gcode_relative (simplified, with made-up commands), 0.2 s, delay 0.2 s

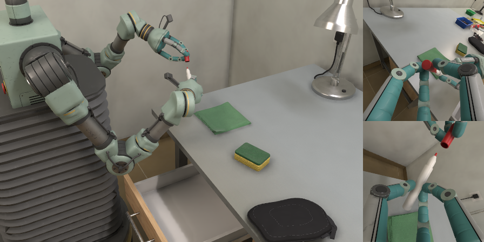R 538 -138 853, 60 76 -27, 79 -49 38, 7, tips 0 -25 146, 6 1 147, -4 1 147. L 553 -38 925, 60 -69 -40, -32 -67 68, 9, tips 0 26 146, 6 -2 148, -5 -2 147. Camera -70 -1231 1576, 37 73 -58, 89 -46 0

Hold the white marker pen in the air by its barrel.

T1 G91 G1 X0.0 Y0.0 Z0.0 A0.0 B0.0 C0.0 S21.6
T2 G91 G1 X0.6 Y-0.2 Z-0.3 A0.0 B0.0 C0.0 S8.8
